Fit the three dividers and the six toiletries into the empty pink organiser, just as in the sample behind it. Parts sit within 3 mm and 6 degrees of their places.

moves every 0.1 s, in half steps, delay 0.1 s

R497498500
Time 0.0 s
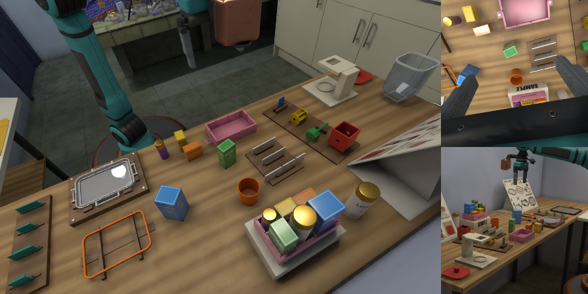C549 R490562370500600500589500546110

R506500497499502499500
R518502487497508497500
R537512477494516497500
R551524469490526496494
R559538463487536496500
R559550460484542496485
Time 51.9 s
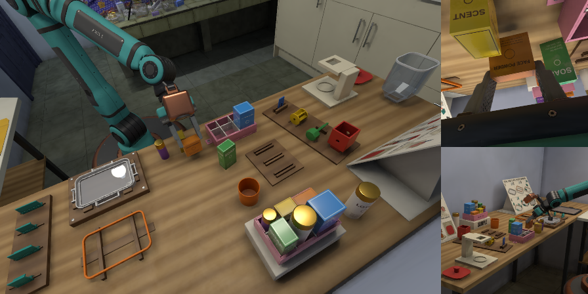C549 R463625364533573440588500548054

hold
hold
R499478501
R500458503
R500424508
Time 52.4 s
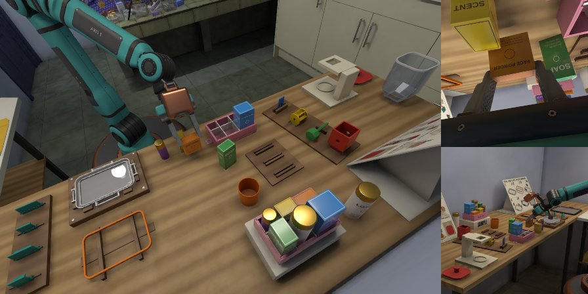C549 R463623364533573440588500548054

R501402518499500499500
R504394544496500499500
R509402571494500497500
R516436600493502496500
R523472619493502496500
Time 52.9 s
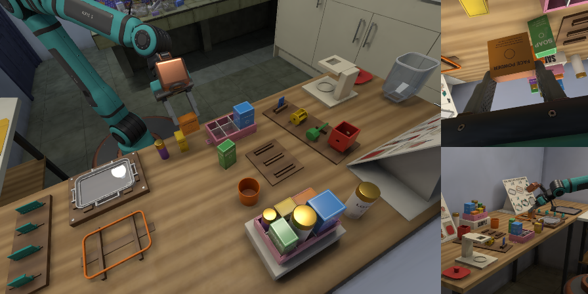C549 R464605371533572439588500548054

R537504624493502496500
R556524620493502496500
R581534603493502496500
R602538585493502496500
R620538560493502496500
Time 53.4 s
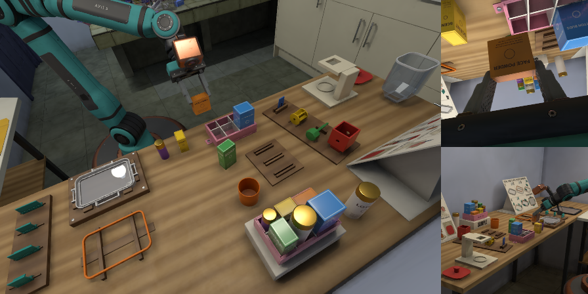C549 R474606393534567434589500546054

R627540542494502497500
R622546528494500497500
R606548521
R574550514497500497500
R545542508
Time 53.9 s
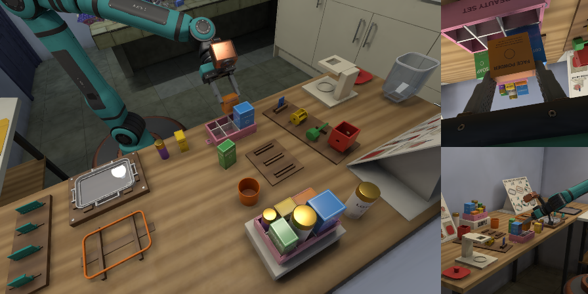C549 R497615400534564431589501545054

R520528503
hold
hold
hold
hold
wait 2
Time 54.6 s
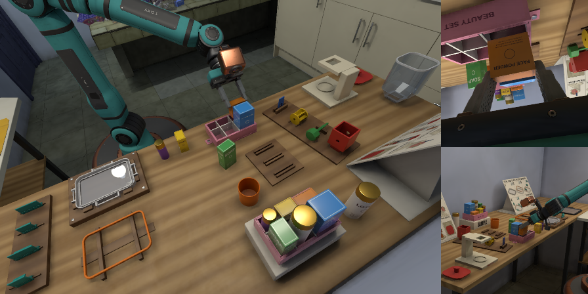C549 R501620400535564431589500545054

R496498501
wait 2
R496504501
R496510501
R496512501
R496510501
hold
R496502504
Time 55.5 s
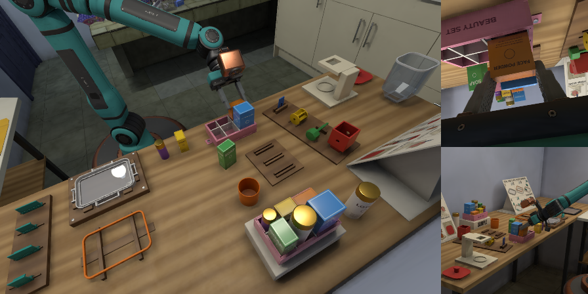C549 R501622400535563431589500545054

R494500506
R494500506
R496502501506500503500
R500506497513500507500
R501514493518500510500
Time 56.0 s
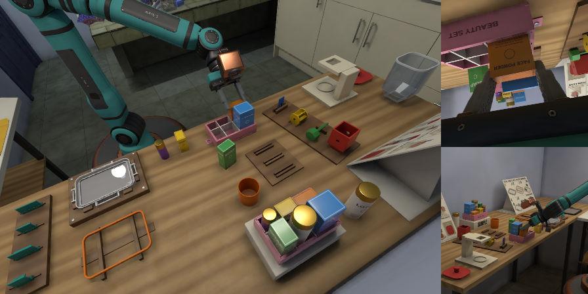C549 R500623401535564431589500545054

R503520492521500510500
R501528493
R500530497
R499530499
R499526501
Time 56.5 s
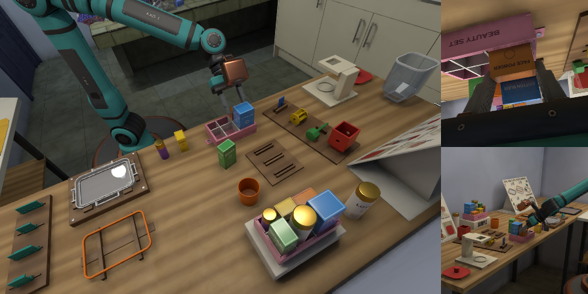C549 R501627400531573439589500545054

hold
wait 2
R497498500
hold
hold
R497498500500500500512
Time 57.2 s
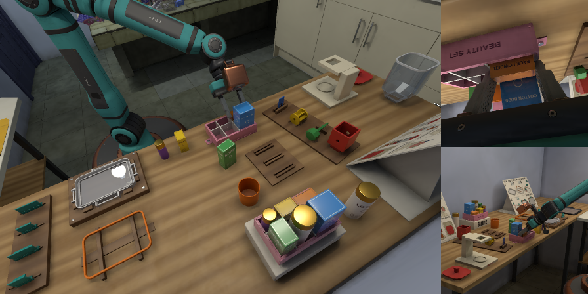C549 R501631400531573439589500545054

hold
hold
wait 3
R496476504
R494452506
R489416511
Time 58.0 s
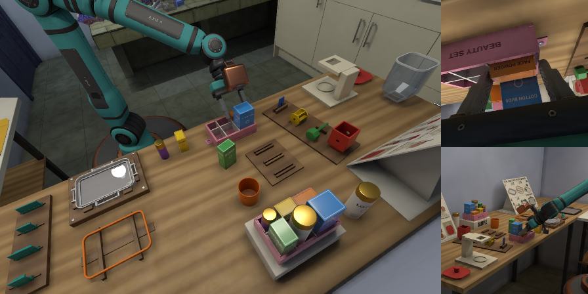C549 R501631400531573439589500545066

R482392513
R452388506
R417402493500502500497
R384436478501504501507
R361470466501506501496
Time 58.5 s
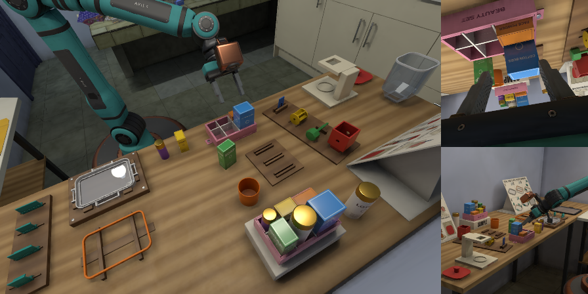C549 R495613401531573439589500545063

R354500459501506501500
R351514457501506501500
R351522457501506501500
R353526455501506501500
R366532454500506500500
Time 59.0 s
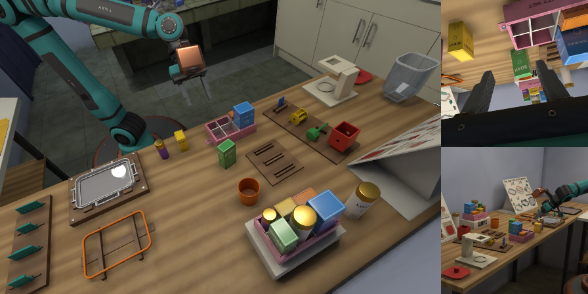C549 R468611393528574439591500542059

R384538455
R425542462
R462542470
R490532482
hold
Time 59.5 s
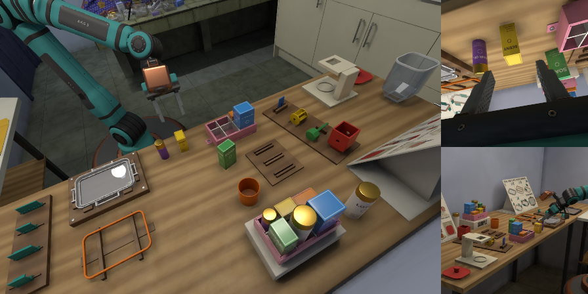C549 R448619385527574439592499540059

hold
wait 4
R501498501
hold
hold
R506510491
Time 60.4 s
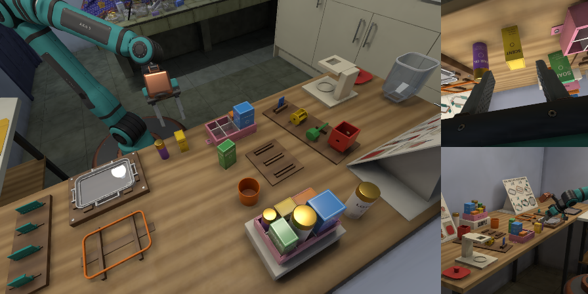C549 R448621384527574438592500540059

R511520480
R517530472500502500500
R518534467
R517532469
R514532469
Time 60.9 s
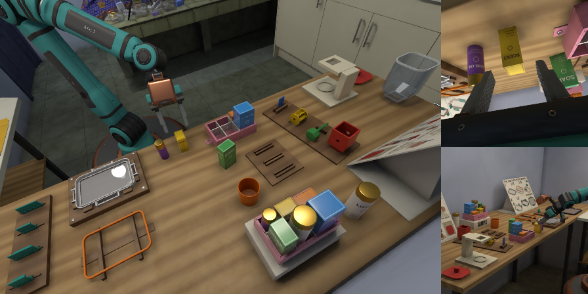C549 R450626379526574438592500539059

R513528473500500500500
R510524476
R507516484
hold
hold
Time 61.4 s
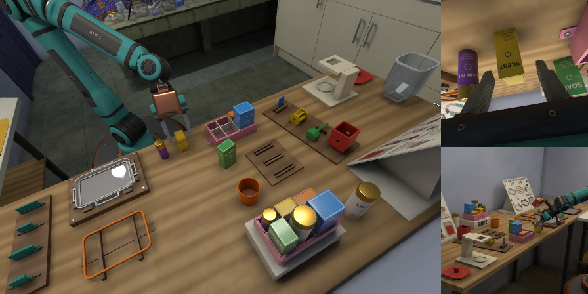C549 R453631374526574438592500539059

hold
R499498501
R499498501500500500467
hold
hold
hold
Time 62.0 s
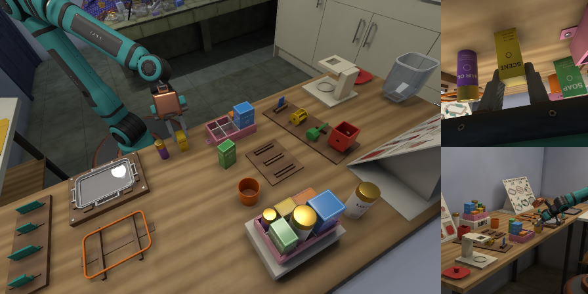C549 R453631374526574438592500539029

hold
R499498501500500500496
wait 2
R499478501
R499460501
R499446501
R499446501
R499462501
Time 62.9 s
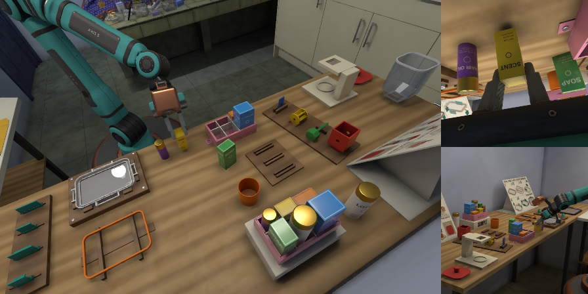C549 R453627374526574439592500539029

R499476501
hold
hold
hold
hold
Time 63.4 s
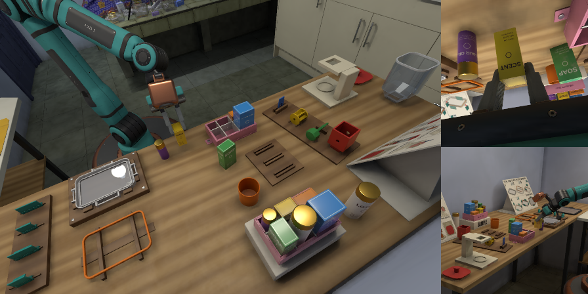C549 R453622374526574439592500539029

R507484504500498500500
R514470508499492499500
R533462515499474499500
R545464522496456499500
R555470527497440497500
R558478530497432497500
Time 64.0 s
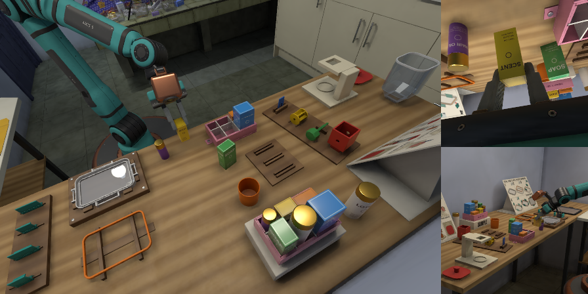C549 R457618376532574441588500548029

R555484530499430496500
R550486527497434494500
R545488525497436494500
R541490524497438494500
R540492525497438494500
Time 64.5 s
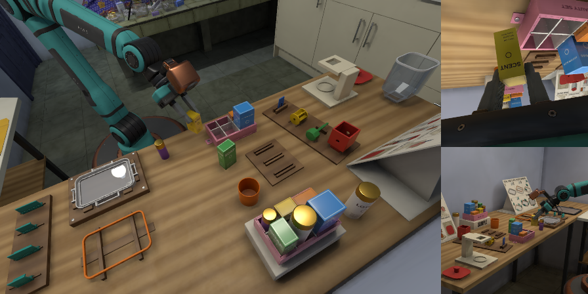C549 R467615381556573460558500581029

R541492527497436494500
R543492528499432493500
R545492531499428493500
R547492532501424493500
R548494537501422493500
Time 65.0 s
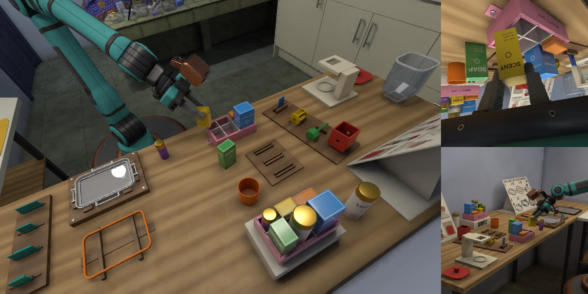C549 R475615386569571486519501598029

R550496538501422493500
R551502539501424493500
R551508537503430494500
R543516531503446497500
R533524521503466497500
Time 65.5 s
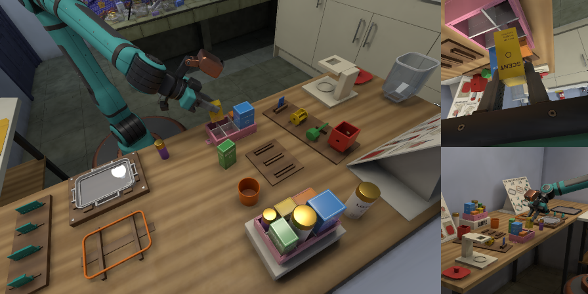C549 R485615393570568522469501595029

R518524515
R509516508
hold
hold
hold
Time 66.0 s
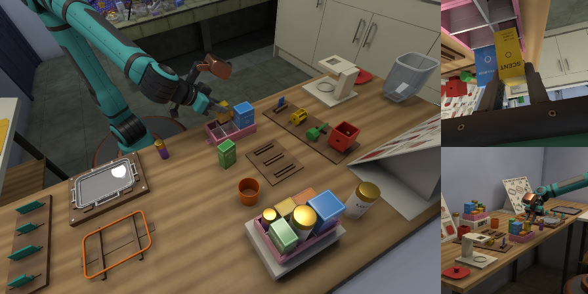C549 R489619396566567533455500589029

hold
R499506501
R499512501
R499514501
R497510500
hold
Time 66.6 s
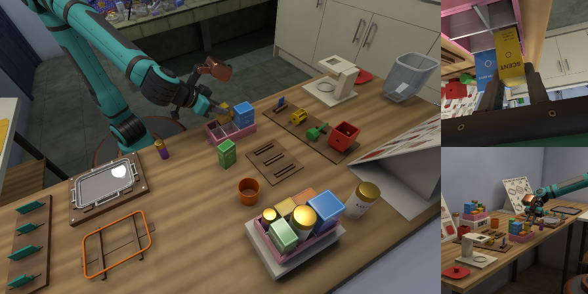C549 R489621396566567533455500589029

R494502500
R494500500
R493500499499500501500
R497502500497500506500
R501506501496500510500
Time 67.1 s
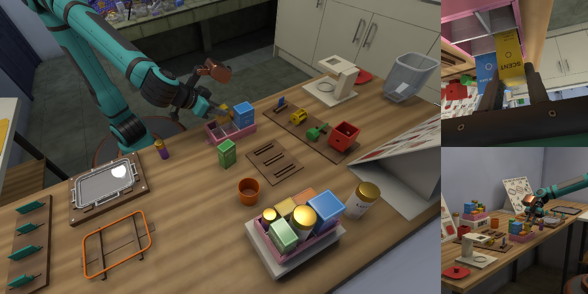C549 R489622395566567533455500589029

R504512504493500513500
R506520506492500514500
R504528504
R503532503
R500532503
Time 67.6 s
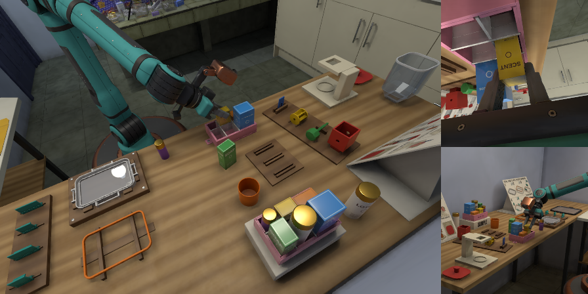C549 R490625396561574530455500589029

R499526501
R499516501
R499508501
hold
hold
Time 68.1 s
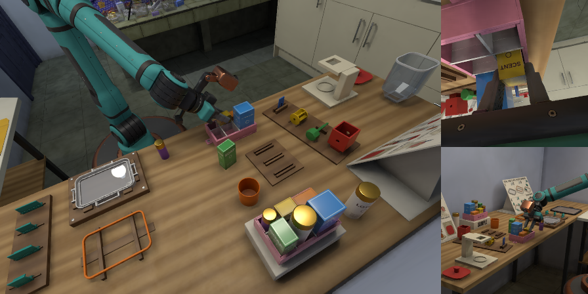C549 R490630396560574530455500589029

R499500501500500500514
R499500501500498500511
hold
hold
R499498501500500500500
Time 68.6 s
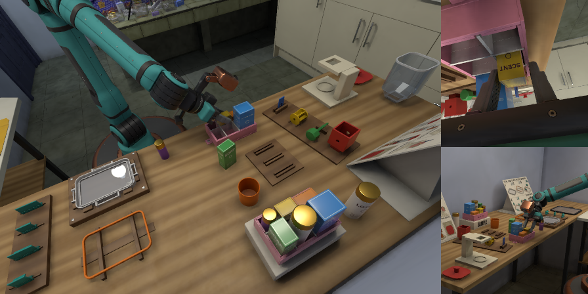C549 R490630396560574530455500589040

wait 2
R494478500
R492456497
R487424496
R480400492500502500500
R460390486500510500500
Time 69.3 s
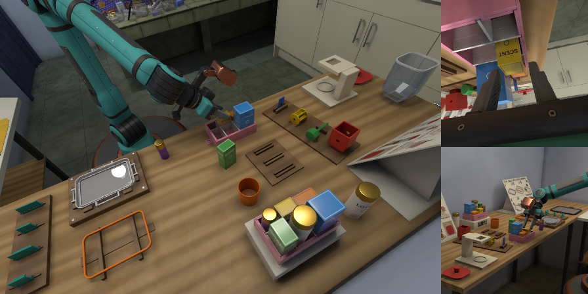C549 R489623395560574530455500589040

R435394478500518500504
R408418471500530500500
R392442466500540500505
R387470464499546501500
R387486464499550501506
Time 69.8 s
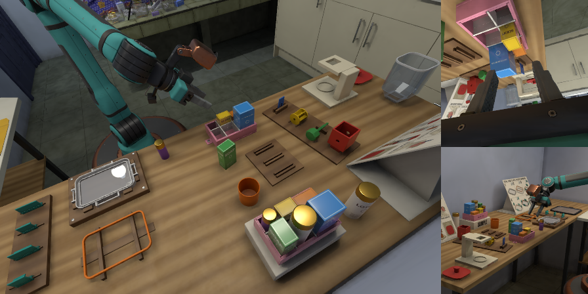C549 R472606390565574518473500596049

R390498464499550501500
R392502464499552501504
R394504465499552501500
R392504464499552501500
R390504464499550501500
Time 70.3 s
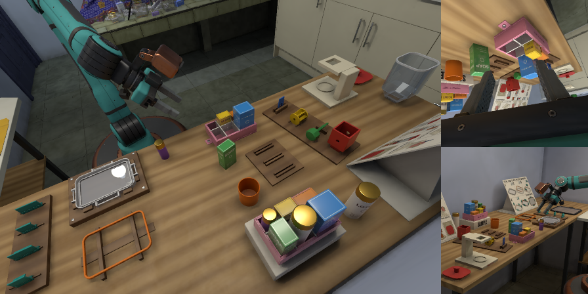C549 R454606383567574498503499600059

R383506462499550501500
R377510459499548501500
R377520457499546501500
R407540458499536501500
R443560463500524503500
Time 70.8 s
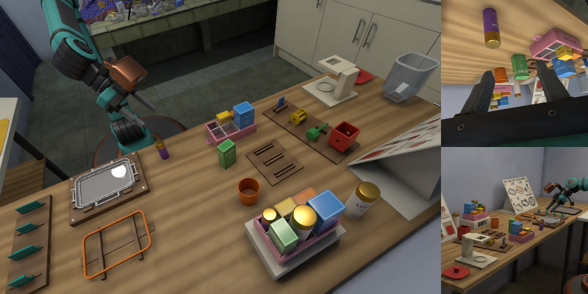C549 R431608375563574477534499594059

R480562472
R500556480500506503500
R507534490
hold
hold
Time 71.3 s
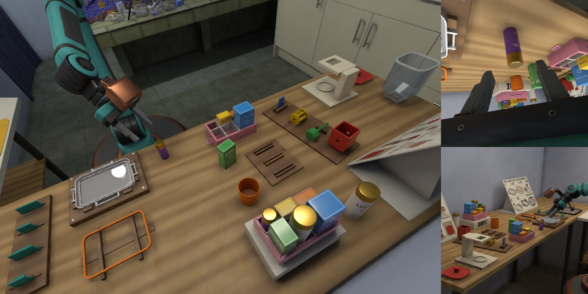C549 R427618371560575473542500591059

hold
R500500500
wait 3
R511508494
R524518490
R535528484
R540532483
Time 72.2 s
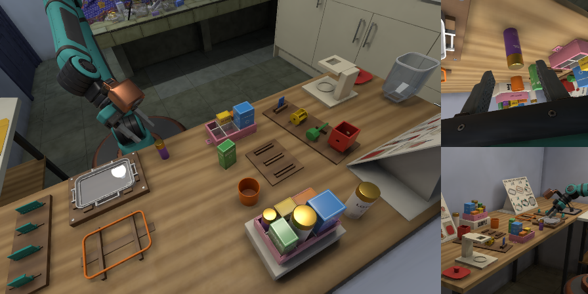C549 R429620370560575472542500591059

R537530483
R535528484
R531524486
R528520489
R518514493
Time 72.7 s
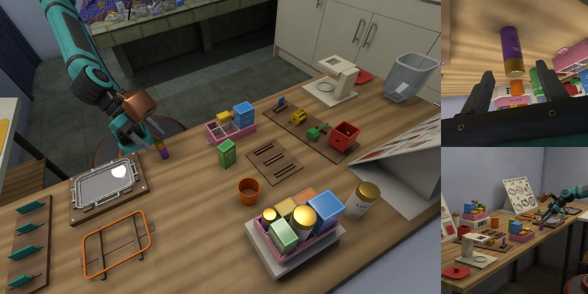C549 R436625367560575472542500591059

hold
hold
hold
R499498501500500500460
R499498501500500500460
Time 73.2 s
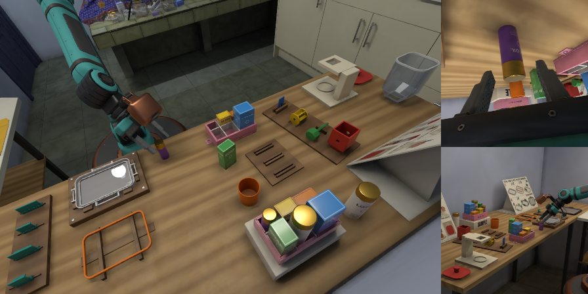C549 R438627366560575472542500591059

R499498501500500500460
R500498500500500500472
hold
hold
hold
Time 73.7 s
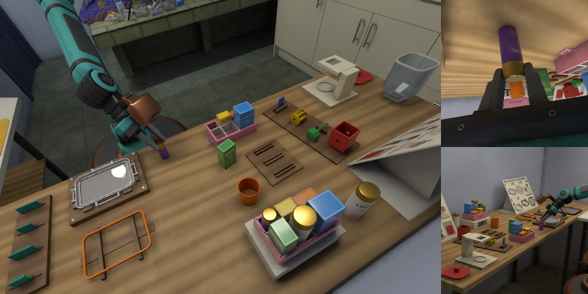C549 R438627366560575472542500591027

hold
R499480501
R499460501
R499446501
R499446501
R499462501
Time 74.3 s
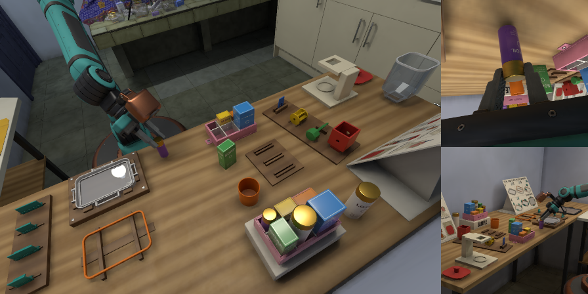C549 R438623366560575472542500591027

hold
R500490503499500499500
hold
hold
hold
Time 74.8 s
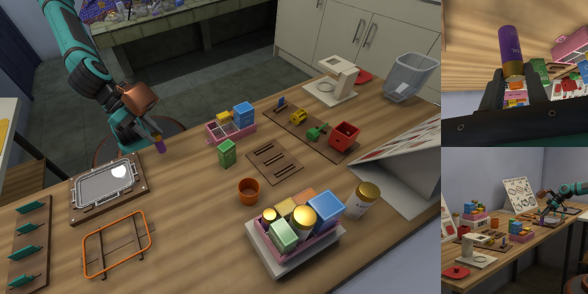C549 R438619366560575472542500591027

R507482504
R517468511500496500500
R541458524500488497500
R562460537500478494500
R584468549500468492500
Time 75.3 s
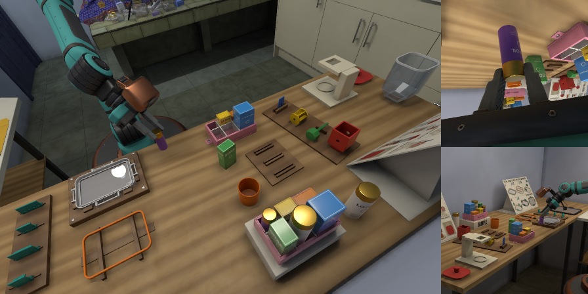C549 R441615367561575473540500591027

R595474558501460490500
R601482563503454489500
R602486562504452487500
R602490565504450487500
R602494565504452487500
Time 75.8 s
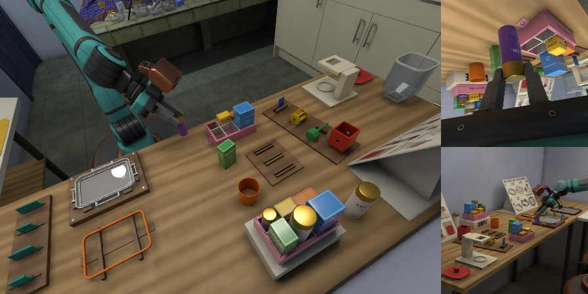C549 R458611377570571490516498599027

R596502562504458490500
R586512555504466490500
R564522541
R540528525501488496500
R518522513
